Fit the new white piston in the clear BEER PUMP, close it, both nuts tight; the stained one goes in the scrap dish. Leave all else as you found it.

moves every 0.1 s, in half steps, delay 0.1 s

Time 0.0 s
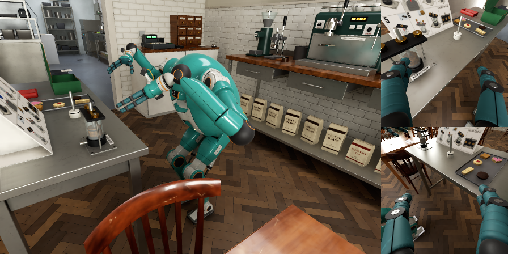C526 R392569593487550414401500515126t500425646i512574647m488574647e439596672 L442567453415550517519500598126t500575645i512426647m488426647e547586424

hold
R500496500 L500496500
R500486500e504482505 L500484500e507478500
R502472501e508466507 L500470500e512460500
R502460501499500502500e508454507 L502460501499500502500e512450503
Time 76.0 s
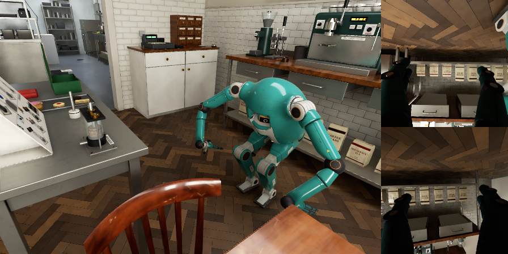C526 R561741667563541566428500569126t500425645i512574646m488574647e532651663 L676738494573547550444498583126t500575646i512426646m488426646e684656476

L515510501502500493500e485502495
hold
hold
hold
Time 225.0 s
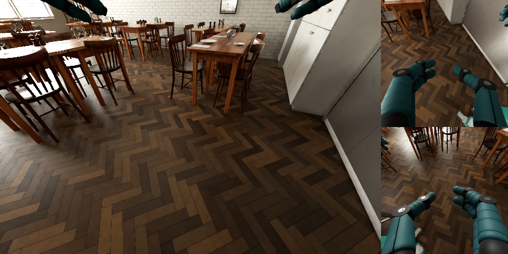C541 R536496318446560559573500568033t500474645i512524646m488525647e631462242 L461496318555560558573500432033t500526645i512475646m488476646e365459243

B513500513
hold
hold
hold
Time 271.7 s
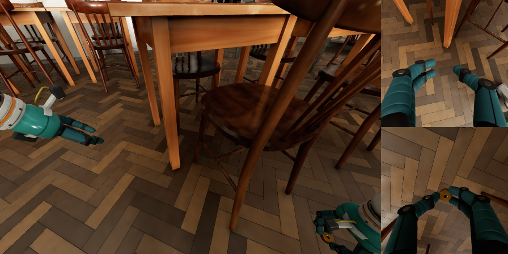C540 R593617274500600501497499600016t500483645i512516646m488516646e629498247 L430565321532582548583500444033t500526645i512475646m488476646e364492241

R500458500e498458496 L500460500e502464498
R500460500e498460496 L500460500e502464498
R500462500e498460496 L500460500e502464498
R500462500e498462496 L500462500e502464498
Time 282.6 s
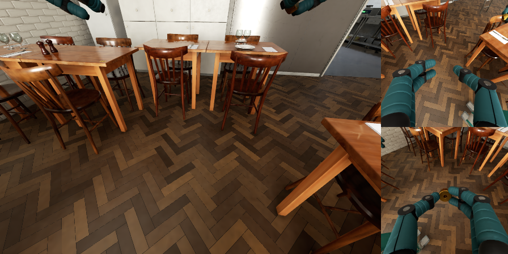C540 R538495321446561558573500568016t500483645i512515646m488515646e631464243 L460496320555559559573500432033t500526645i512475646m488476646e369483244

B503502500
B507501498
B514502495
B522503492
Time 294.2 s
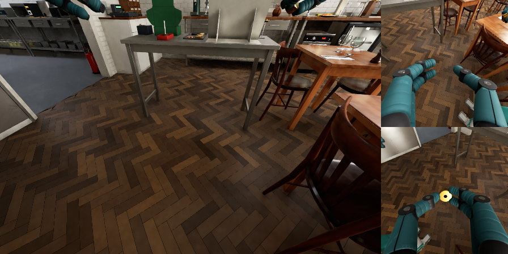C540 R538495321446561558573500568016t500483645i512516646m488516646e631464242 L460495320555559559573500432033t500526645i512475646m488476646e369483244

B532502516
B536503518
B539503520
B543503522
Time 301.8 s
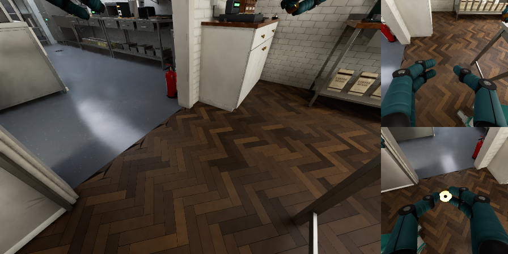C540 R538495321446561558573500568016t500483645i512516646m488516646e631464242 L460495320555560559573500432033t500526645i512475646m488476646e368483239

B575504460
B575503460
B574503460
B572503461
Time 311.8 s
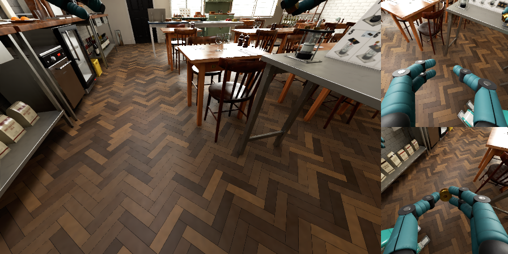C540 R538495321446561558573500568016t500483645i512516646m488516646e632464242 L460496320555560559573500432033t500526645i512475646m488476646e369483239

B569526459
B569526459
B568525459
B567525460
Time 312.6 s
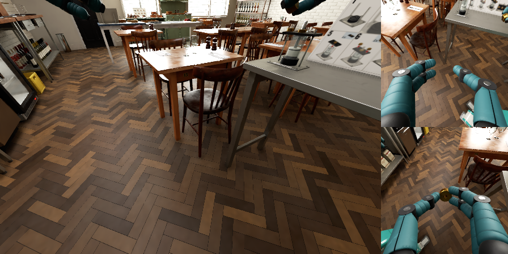C540 R538495321446561558573500568016t500483645i512516646m488516646e632464242 L460496320555560559573500432033t500526645i512475646m488476646e369483239

B555521468
B550519470
B546517472
B541516475
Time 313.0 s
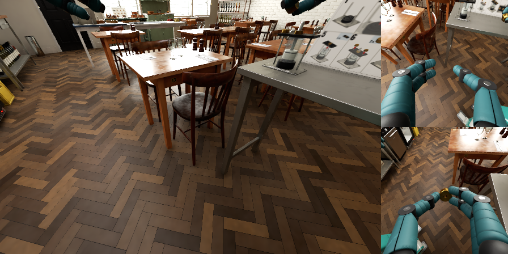C541 R538495321446561558573500568016t500483645i512516646m488516646e632464242 L460496320555560559573500432033t500526645i512475646m488476646e369483241

B536515478
B531513481
B526510484
B520508488
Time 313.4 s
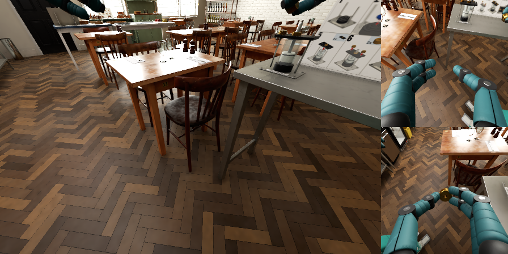C541 R538495321446561558573500568016t500483645i512516646m488516646e631464243 L460496320555560559573500432033t500526645i512475646m488476646e369483242

B515506492
B508503495
hold
hold
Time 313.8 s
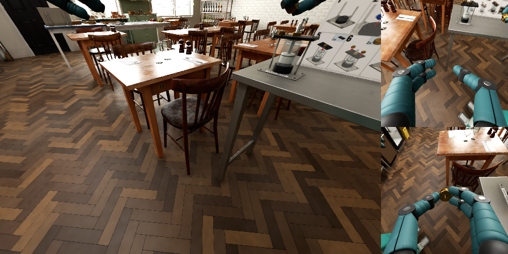C541 R538495321446561558573500568016t500483645i512516646m488516646e631464244 L460496320555560559573500432033t500526645i512475646m488476646e369483244

hold
hold
hold
B501501499
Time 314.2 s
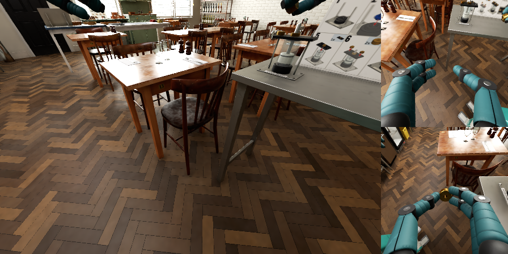C540 R538495321446561558573500568016t500483645i512516646m488516646e631464244 L460495320555560559573500432033t500526645i512475646m488476646e368483245

B505503493
B512507484
B521512473
B529517463
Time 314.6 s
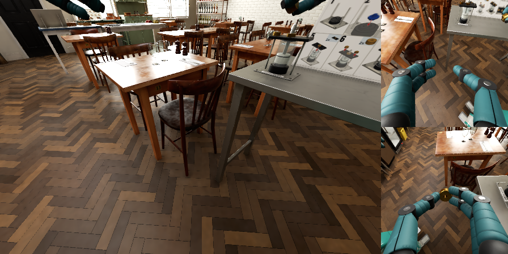C540 R538495321446561558573500568016t500483645i512516646m488516646e631464245 L460495320555559559573501432033t500526645i512475646m488476646e368483243

B537520453
B543523445
B548526438
B552528433
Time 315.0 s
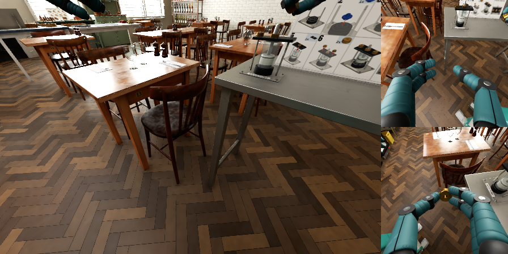C540 R538495321446561558573500568016t500483645i512516646m488516646e631464245 L460495320555559559573500432033t500526645i512475646m488476646e369483239

B556530428
B559531425
B561532422
B562532422
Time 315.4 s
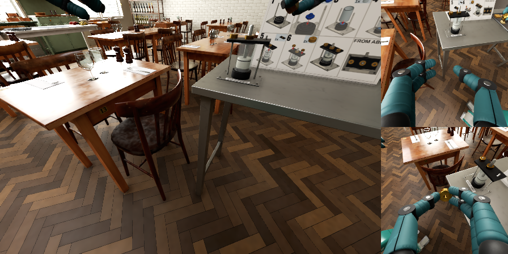C540 R538495321446561558573500568016t500483645i512516646m488516646e632464245 L460495320555559559573500432033t500526645i512475646m488476646e369483238

B561531423
B559530425
B556529428
B552528433
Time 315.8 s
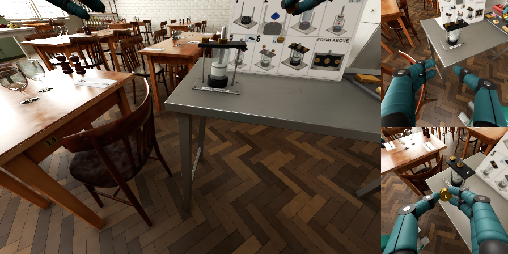C540 R538495321446561558573500568016t500483645i512516646m488516646e632464245 L460495320555560559573500432033t500526645i512475646m488476646e369483238

B546525440
B541522447
B534519456
B527515466
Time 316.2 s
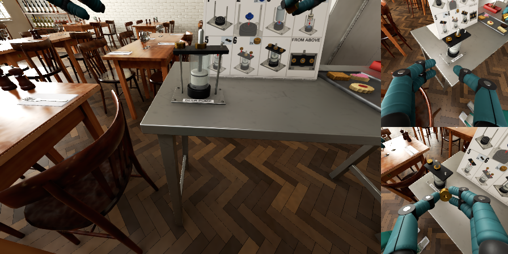C541 R538495321446561558573500568016t500483645i512516646m488516646e632464244 L460496320555560559573500432033t500526645i512475646m488476646e369483240

B519511475
B511507485
hold
hold
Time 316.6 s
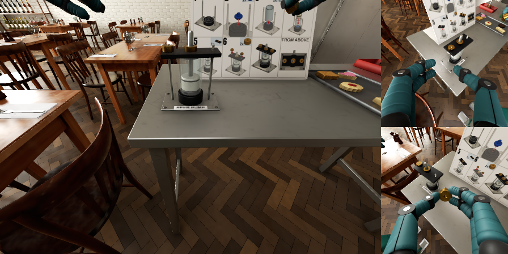C541 R538495321446561558573500568016t500483645i512516646m488516646e631464244 L460496320555560559573500432033t500526645i512475646m488476646e369483244

B500500500 E500499
E500487
E500463
E500435
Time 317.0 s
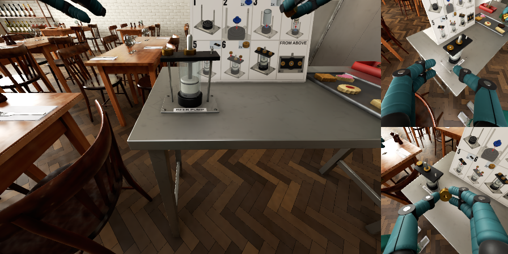C539 R538496321446561558573500568016t500483645i512516646m488516646e631465244 L460496319555560559573500432033t500526645i512475646m488476646e368484244

E500418
E500424
E500449
hold
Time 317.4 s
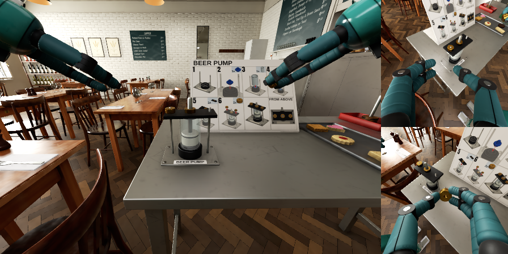C521 R538502318446561558573500568016t500483645i512516646m488516646e631472241 L460503317555560559573500432033t500526645i512475646m488476646e368491242

hold
hold
hold
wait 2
R494494504500492494500
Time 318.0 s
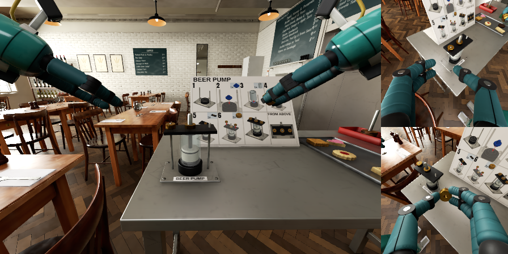C518 R538504318446561558573500568016t500483645i512516646m488516646e631473241 L460504317555560559573500432033t500526645i512475646m488476646e368492242

R488488508498482488500
R478490516498468478500
R470494522498456468500
R464494524496450462500
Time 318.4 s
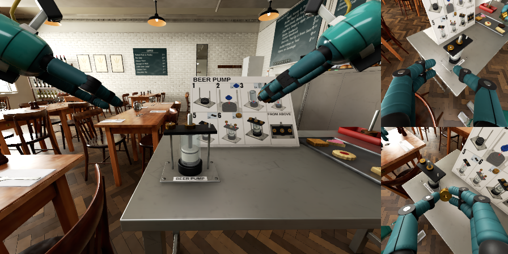C517 R536502320445567550563494577016t500483645i512516646m488516646e628472247 L460504317555560559573500432033t500526645i512475646m488476646e368492242

R462494524496448462500
R460494524496448462500
R462494524498448462500
R462494524498448462500
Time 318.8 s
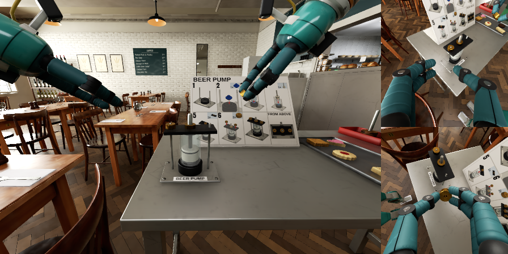C518 R528502325451583527526484595016t500483645i512516646m488516646e614471264 L460504317555560559573500432033t500526645i512475646m488476646e368492242

R462496526496448460500
R460496526496448460500
R458496524498448462500
R460496522498448462500
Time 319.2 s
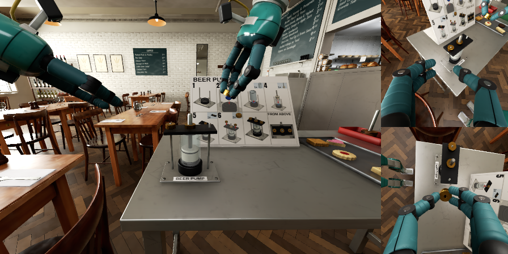C518 R520501330471595509482486597016t500483645i512516646m488516646e593465279 L460504317555560559573500432033t500526645i512475646m488476646e368492242

R462498522498450464500
R470502518500460470500
R480508512500472478500
R490516506500484488500
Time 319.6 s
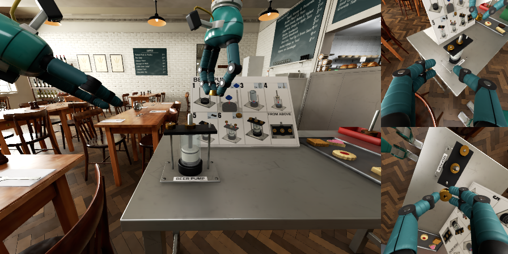C518 R513501334495600500447497584016t500483645i512516646m488516646e571459285 L460504317555560559573500432033t500526645i512475646m488476646e369492242

R496522502
R498526502
R498522500
R500512500
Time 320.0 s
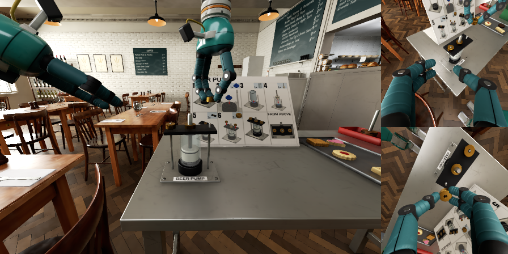C518 R511506335500600500441500580016t500483645i512516646m488516646e567460286 L460504317555560559573500432033t500526645i512475646m488476646e368492242

hold
R500500500
hold
hold
R500516500
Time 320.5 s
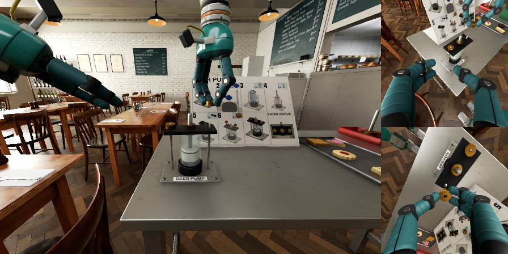C518 R511507335500600500441500581016t500483645i512516646m488516646e567461286 L460504317555560559573500432033t500526645i512475646m488476646e368492242

R500534502
R500542502
R498540500
R498532500
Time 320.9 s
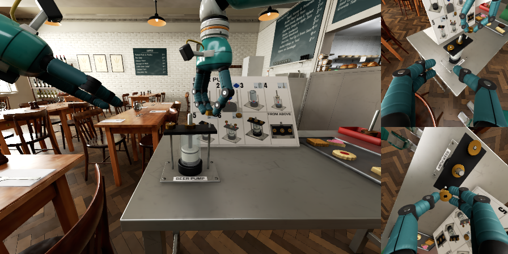C518 R511514335500600500441500581016t500483645i512516646m488516646e567464286 L460504317555560559573500432033t500526645i512475646m488476646e368492242

R500522500
R500514500
R500510500
R500506500
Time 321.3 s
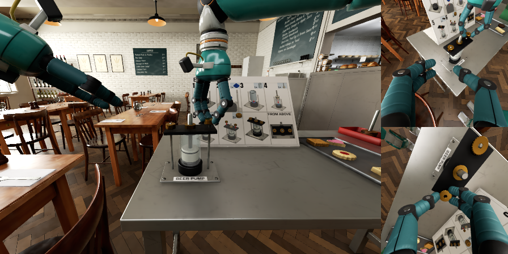C518 R511519335500600500441500580016t500483645i512516646m488516646e568467287 L460504317555560559573500432033t500526645i512475646m488476646e368492242

hold
hold
hold
R500506500
R500510500500508500500
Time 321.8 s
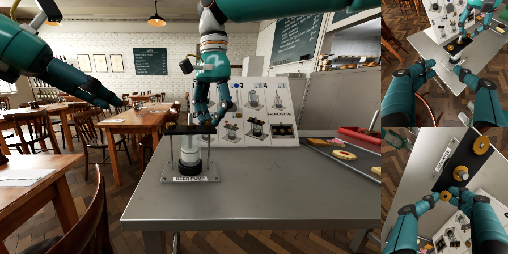C518 R511519335500600500441500580016t500483645i512516646m488516646e568467287 L460504317555560559573500432033t500526645i512475646m488476646e368492242

R500510500500548500500
R498502500500592500500
R498502500500612500500
R498502500500614500500
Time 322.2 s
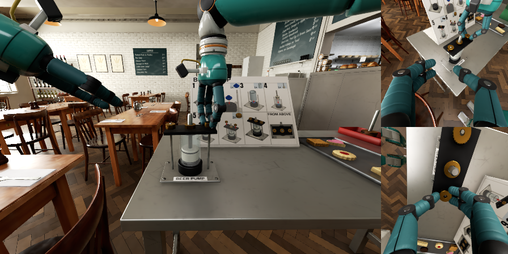C518 R511521335500600500482500598016t500483645i512515646m488516646e568468287 L460504317555560559573500432033t500526645i512475646m488476646e368492242

R498500500500616500500
R498500502500616500500
R498502502500616500500
R500500502500616500500
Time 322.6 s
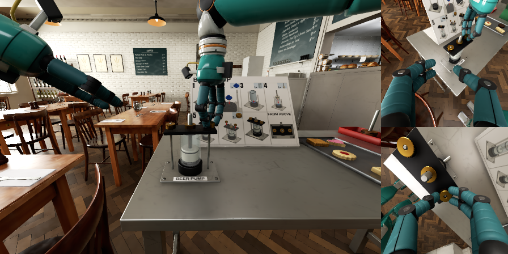C518 R510521335500600500564500577016t500483645i512515646m488516646e567468287 L460504317555560559573500432033t500526645i512475646m488476646e368492242

R500500502500614500500
R500500502500616500500
R500500502500616500500
R500500502500616500500
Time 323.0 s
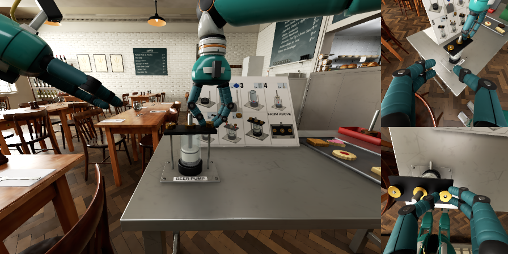C518 R510521336500600500600500502016t500483645i512515646m488516646e567468287 L460504317555560559573500432033t500526645i512475646m488476646e368492242

R500500502500614500500
R502500502500614500500
R502500502500616500500
R502500502500616498500
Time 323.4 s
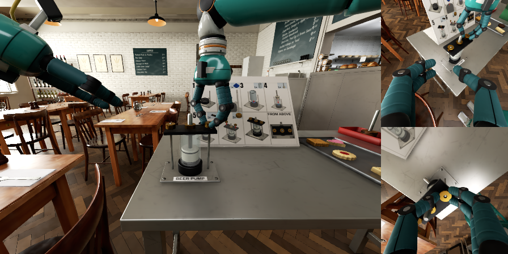C518 R510521336499600500567501426016t500483645i512515646m488516646e567468287 L460504317555560559573500432033t500526645i512475646m488476646e368492242

R502500502500616498500
R502500500500614500500
R502500500500616500500
R502500500500616500500t500509497i500494498m500493498
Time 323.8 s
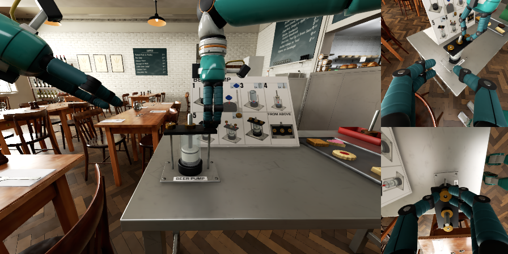C518 R511521336500600500487500401016t500483645i512515646m488516646e567468287 L460504317555559559573500432033t500526645i512475646m488476646e368492242

R502500500500616500500t500503499i500498499m500497499
R502500500500608500500t500499500i500501500m500501500e502508500
R502500500500566500500t500498500i500502500m500502500
R500500500500516500500t500497500i500503500m500503500
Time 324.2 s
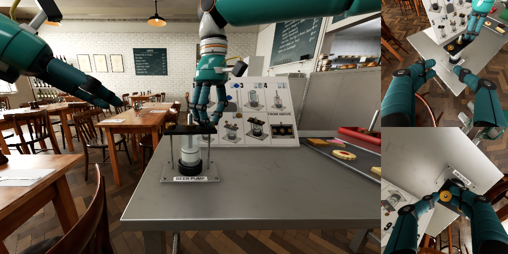C518 R511521336500600500420500440018t500482646i512517646m488517646e568468287 L460504317555560559573500432033t500526645i512475646m488476646e368492242

R498500500500456500500t500497500m500503500
R498500500500406500500i500502500
R498498500500384500500t500498500
R498494500500382500500i500501500
